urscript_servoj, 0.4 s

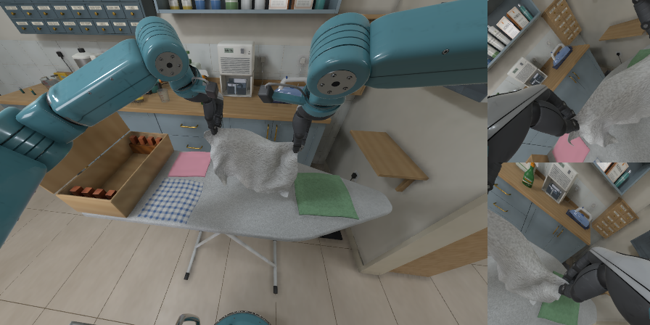R joints 131 26 -107 110 85 -82 97, 477 -91 1149, -6 2 -100, 97 -25 -6, 0, tips 15 39 124, 20 53 126, 4 53 124. L joints 94 35 -65 102 66 -90 47, 536 131 1149, -3 1 -100, -97 25 3, 0, tips 16 -40 125, 23 -51 126, 5 -48 125. Torso joints 334. Base. Head 6 43. Camera 141 8 1395, 73 7 -68, 10 -99 0
servoj([2.2783, 0.4472, -1.8696, 1.9150, 1.4893, -1.4264, 1.6860]) # right
rq_move(255) # right
set_thumb([0.015, 0.039, 0.124]) # right
set_index([0.020, 0.053, 0.126]) # right
set_middle([0.004, 0.053, 0.124]) # right
servoj([1.6325, 0.6184, -1.1302, 1.7876, 1.1511, -1.5749, 0.8163]) # left
rq_move(255) # left
set_thumb([0.016, -0.040, 0.125]) # left
set_index([0.023, -0.051, 0.126]) # left
set_middle([0.005, -0.048, 0.125]) # left
set_torso([0.334])
set_base([0.000, 0.000, 0.0000])
set_head([0.1007, 0.7516])

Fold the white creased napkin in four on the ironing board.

servoj([2.2969, 0.5171, -1.8682, 2.0396, 1.4944, -1.3746, 1.6251]) # right
set_thumb([0.016, 0.055, 0.118]) # right
set_index([0.020, 0.042, 0.121]) # right
set_middle([0.004, 0.050, 0.123]) # right
servoj([1.6267, 0.6568, -1.1222, 2.0081, 1.1731, -1.7318, 1.1009]) # left
set_thumb([0.017, -0.059, 0.118]) # left
set_index([0.020, -0.039, 0.120]) # left
set_middle([0.005, -0.043, 0.123]) # left
